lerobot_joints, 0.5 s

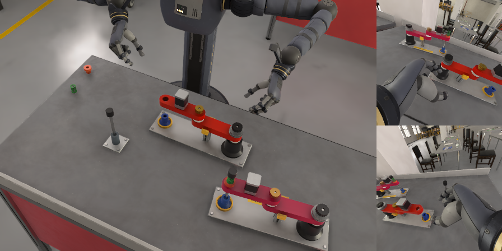R joints 95 47 -78 117 61 -59 107, 558 -42 250, 16 72 -68, 98 -21 1, 31, tips 15 15 124, 15 77 125, 6 43 74, -10 40 66, -21 39 59. L joints 74 100 -79 119 82 -25 72, 502 385 142, 38 -66 -64, -87 -50 0, 56, tips 15 -11 124, 24 -82 126, 6 -82 125, -10 -40 66, -22 -40 59. Torso joints 593. Base. Camera 1445 436 1077, -62 -18 -77, -34 94 5
{"right_j1.pos": 95.5, "right_j2.pos": 46.6, "right_j3.pos": -78.0, "right_j4.pos": 116.9, "right_j5.pos": 61.4, "right_j6.pos": -58.7, "right_j7.pos": 107.5, "right_grip.pos": 32, "right_thumb_x.pos": 15.1, "right_thumb_y.pos": 14.7, "right_thumb_z.pos": 124.2, "right_index_x.pos": 15.2, "right_index_y.pos": 77.5, "right_index_z.pos": 125.4, "right_middle_x.pos": 6.4, "right_middle_y.pos": 43.3, "right_middle_z.pos": 73.9, "right_ring_x.pos": -9.7, "right_ring_y.pos": 40.4, "right_ring_z.pos": 65.6, "right_little_x.pos": -21.1, "right_little_y.pos": 39.1, "right_little_z.pos": 59.2, "left_j1.pos": 74.0, "left_j2.pos": 100.1, "left_j3.pos": -79.3, "left_j4.pos": 119.2, "left_j5.pos": 82.3, "left_j6.pos": -25.5, "left_j7.pos": 72.2, "left_grip.pos": 59, "left_thumb_x.pos": 15.3, "left_thumb_y.pos": -11.0, "left_thumb_z.pos": 124.3, "left_index_x.pos": 23.6, "left_index_y.pos": -82.1, "left_index_z.pos": 125.5, "left_middle_x.pos": 5.9, "left_middle_y.pos": -82.4, "left_middle_z.pos": 125.5, "left_ring_x.pos": -10.1, "left_ring_y.pos": -39.9, "left_ring_z.pos": 66.1, "left_little_x.pos": -21.8, "left_little_y.pos": -39.5, "left_little_z.pos": 59.1, "t1.pos": 592.8, "forward.pos": 0.0, "left.pos": 0.0, "turn_left.pos": 0.0}

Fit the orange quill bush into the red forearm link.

{"right_j1.pos": 91.0, "right_j2.pos": 69.1, "right_j3.pos": -74.6, "right_j4.pos": 128.4, "right_j5.pos": 66.1, "right_j6.pos": -54.9, "right_j7.pos": 101.6, "right_grip.pos": 35, "right_thumb_x.pos": 15.0, "right_thumb_y.pos": 13.5, "right_thumb_z.pos": 124.0, "right_index_x.pos": 15.3, "right_index_y.pos": 80.1, "right_index_z.pos": 125.7, "right_middle_x.pos": 6.4, "right_middle_y.pos": 43.3, "right_middle_z.pos": 74.8, "right_ring_x.pos": -9.8, "right_ring_y.pos": 40.5, "right_ring_z.pos": 65.4, "right_little_x.pos": -20.8, "right_little_y.pos": 39.1, "right_little_z.pos": 59.2, "left_j1.pos": 73.9, "left_j2.pos": 100.1, "left_j3.pos": -79.3, "left_j4.pos": 119.2, "left_j5.pos": 82.1, "left_j6.pos": -25.4, "left_j7.pos": 72.3, "left_grip.pos": 58, "left_thumb_x.pos": 15.5, "left_thumb_y.pos": -11.0, "left_thumb_z.pos": 124.4, "left_index_x.pos": 23.6, "left_index_y.pos": -81.6, "left_index_z.pos": 125.5, "left_middle_x.pos": 5.8, "left_middle_y.pos": -82.3, "left_middle_z.pos": 125.5, "left_ring_x.pos": -10.2, "left_ring_y.pos": -40.2, "left_ring_z.pos": 65.5, "left_little_x.pos": -21.8, "left_little_y.pos": -39.7, "left_little_z.pos": 59.1, "t1.pos": 592.8, "forward.pos": 0.0, "left.pos": 0.0, "turn_left.pos": 0.0}
